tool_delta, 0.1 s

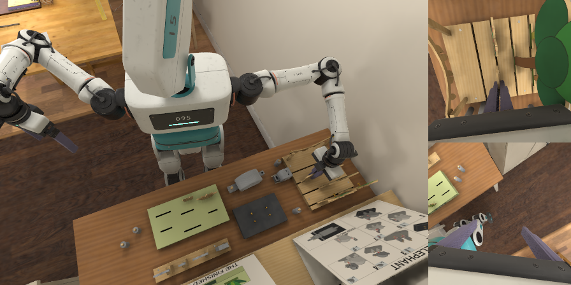R -520 688 336, 0 100 0, -94 0 34, 128. L 481 961 314, 2 100 -4, 37 -5 -93, 5. Base. Camera 1008, 2 90 44, 100 -3 0

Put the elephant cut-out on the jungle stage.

L500500496500500500496 B500500500
